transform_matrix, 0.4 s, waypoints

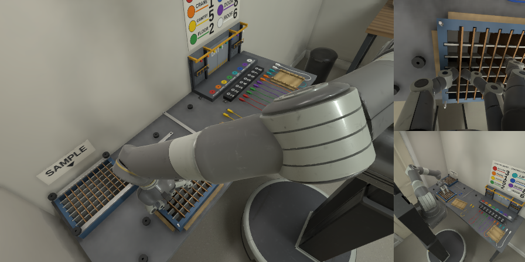R 467 439 850, -1 -10 -99, -6 -99 10, 3, tips 0 -14 175, 30 100 175, 0 12 178, -30 95 177. Base. Camera 165 565 1556, 43 -47 -77, -79 -61 -7
matrix: 0.998 -0.061 -0.014 0.467 -0.062 -0.993 -0.101 0.439 -0.008 0.101 -0.995 0.850; gripper: 0.003; thumb: 0.000 -0.014 0.175; index: 0.030 0.100 0.175; middle: 0.000 0.012 0.178; ring: -0.030 0.095 0.177
base: 0.000 0.000 0.000

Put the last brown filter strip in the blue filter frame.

matrix: 0.998 -0.061 -0.014 0.467 -0.062 -0.993 -0.100 0.440 -0.008 0.101 -0.995 0.850; gripper: 0.011; thumb: 0.000 -0.020 0.175; index: 0.030 0.099 0.175; middle: 0.000 0.015 0.178; ring: -0.030 0.094 0.177
